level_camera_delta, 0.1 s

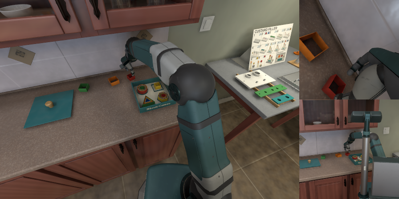R -123 457 614, 12 99 10, -63 0 78, 30, tips 15 16 124, 15 79 125, 6 44 74. Base. Head 6 50. Camera 1426, 0 76 65, 100 0 0

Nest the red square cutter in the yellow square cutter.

R500507500500500500499t500500500i500500500m500500500 B500500500
